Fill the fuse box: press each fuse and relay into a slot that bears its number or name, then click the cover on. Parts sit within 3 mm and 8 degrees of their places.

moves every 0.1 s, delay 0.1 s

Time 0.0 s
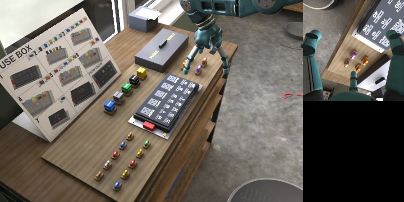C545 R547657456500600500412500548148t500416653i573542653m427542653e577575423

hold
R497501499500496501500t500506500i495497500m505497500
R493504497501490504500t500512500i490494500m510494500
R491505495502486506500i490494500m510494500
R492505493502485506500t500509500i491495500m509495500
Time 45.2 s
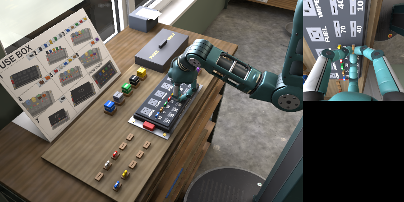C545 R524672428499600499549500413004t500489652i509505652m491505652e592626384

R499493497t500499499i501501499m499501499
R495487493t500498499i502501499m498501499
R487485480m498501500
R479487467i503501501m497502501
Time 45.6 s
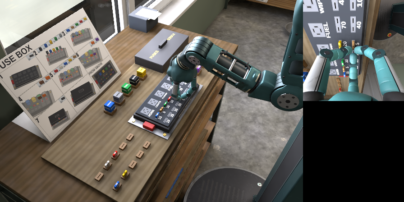C545 R523669425499600499549500413007t500487651i510506651m490506651e591627385

R473491459t500498501i503501501m497502501
R471495457m497502501
R471497455t500498501i502501501
R472499455
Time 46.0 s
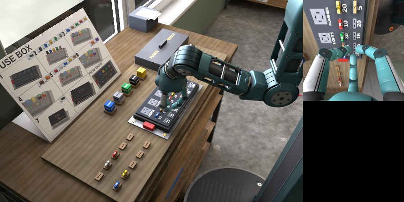C545 R510665406499600500549500413013t500485652i513508652m487508652e582627390

R471500455t500499501
R471502456
R471503456
R472504456
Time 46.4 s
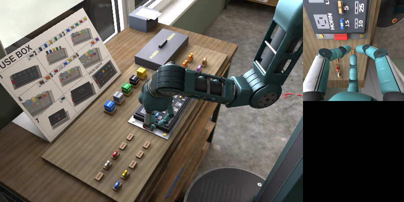C545 R498666387499600500549500413015t500484653i514508652m486508652e568626387

R472504456
R471505456500500500500
R471508456
R473510457
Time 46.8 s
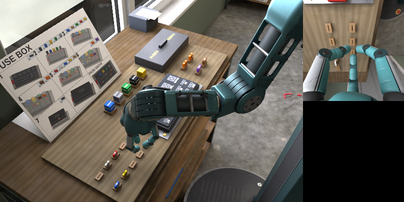C545 R486669368500600500549500413015t500484653i514508652m486508652e554622378

R476514462
R479516468
R488517481
R496514493
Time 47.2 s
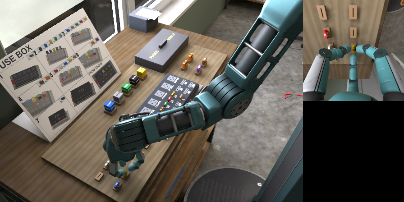C545 R477675354500600500549500413015t500484653i514508652m486508652e544617370

R500509499
hold
hold
hold
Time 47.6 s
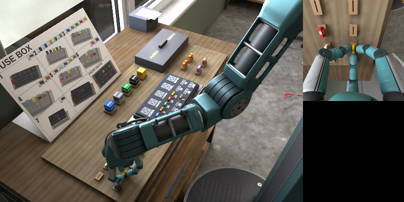C545 R477677354499600500549500413015t500484653i514508652m486508652e544617370

R500502500500499499500t500501500i499499500m501499501
R499503500t500503499i496498499m503498499
Rt500502500i498499500m501499500
Rt500505500i496498500m504498500
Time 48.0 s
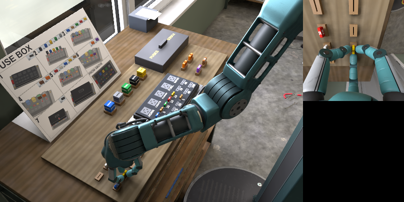C545 R477678354500600500550500413010t500486652i511507652m488507652e544616370

Ri497498501
Rt500505500i496498500m503498500
Rt500501499i499499499m501499499
Rt500504498i495497497m505497497
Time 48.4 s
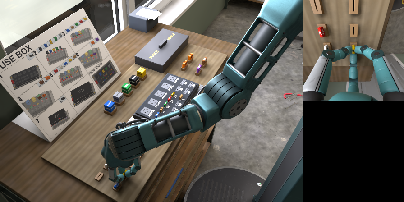C545 R477678354500600500550500413006t500489653i510506653m489506653e544616370

Rt500506496i491495494m508495495
R500499500
R501492500t500507497
R503484504t500506497i492496496
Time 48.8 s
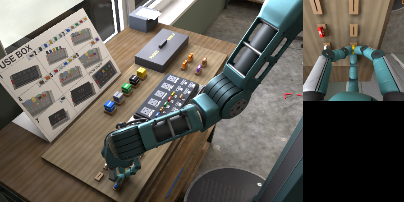C545 R477677354500600500550500413004t500490652i509505652m491505652e544617370

R510481516
R518482529
R525486538
R528489543
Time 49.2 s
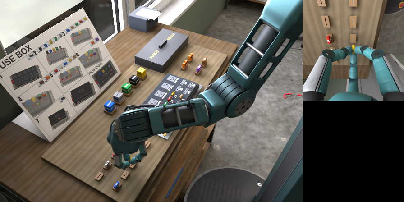C545 R482670362500600500550500413004t500490652i509505652m491505652e549620374

R529492545
R528494545
R528496544
R529497544
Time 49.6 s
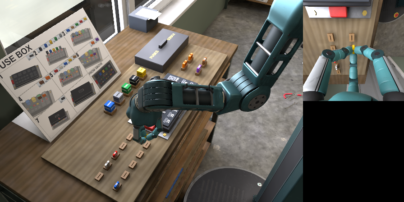C545 R494667381500600499550499413004t500490652i509505652m491505652e562625384

R529498545
R529498545
R529500545
R529501544
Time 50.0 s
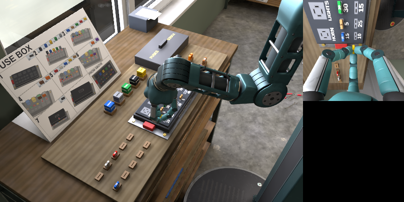C545 R506666400500600499550499413004t500490652i509505652m491505652e576627389

R528503543
R526505540
R519508530
R512509519
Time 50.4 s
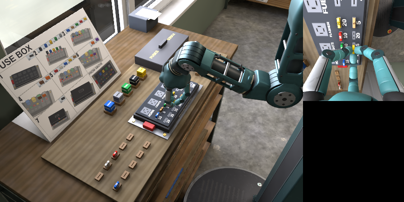C545 R518667418500600499550499413004t500490652i509505652m491505652e588627388

R506506509
hold
hold
hold
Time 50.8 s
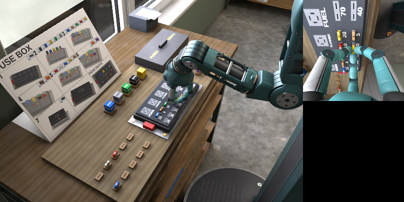C545 R520670421500600500550500413004t500490652i509505652m491505652e590627387

R501501501500501501500t500510495i487492492m511493493
R501503501499501501500t500514493i482489488m517490490
R501504501499500501500t500514492m517490489
R500505500
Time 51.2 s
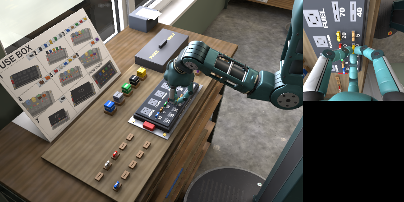C545 R520670421499600499549499413002t500490652i508505652m492505651e591627387

R500506500m516491490
R500508500i482489488
R500509500
R501511500
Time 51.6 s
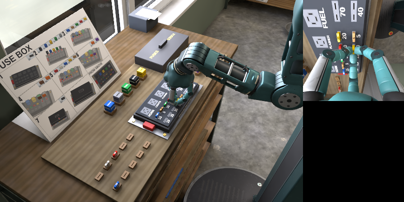C545 R520671421498600499550500413002t500491651i508505651m492505651e591627386

hold
hold
hold
R501503500t500507497i491494495m508495496
R501501501t500501500i499500500m501500500
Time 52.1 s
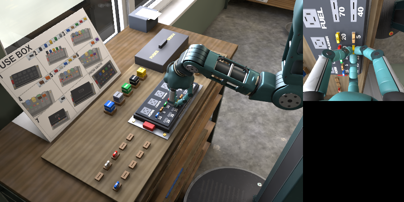C545 R520673421498600499550500413002t500491651i508505651m492505651e591627386

R501500501t500499500i501500500m499500500
R500499500t500499500i501501500m499501500
R498494497t500498499i501501499m499501499
R495487492t500498499i502501499m498501499
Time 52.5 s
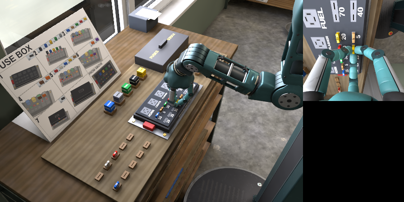C545 R520672421499600499550499413007t500488652i510506652m490506652e591627386

R486484479t500498499
R478487466t500498500i503501500m498501500
R472492457t500498501i502501501m498501501
R471495454t500498501i502501501m498501501
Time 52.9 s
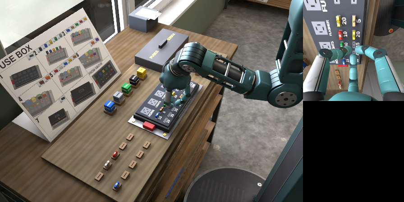C545 R514666411499600499549500413011t500486651i512507651m488507651e585627390

R470497454m498501501
R470499454
R471501454500500499500
R471501454
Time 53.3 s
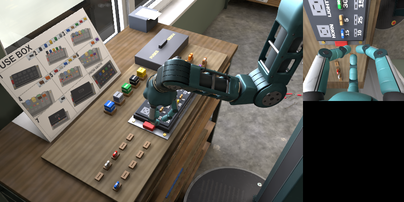C545 R501665391499600500549500413014t500484652i513508652m486508652e570627387

R470502454
R470503454
R471505455
R471506455
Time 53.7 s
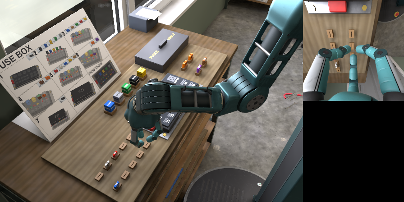C545 R488667371500600500549500413014t500484652i513508652m486508652e555623379

R471508455
R472509455500500500500
R474513460
R478516466
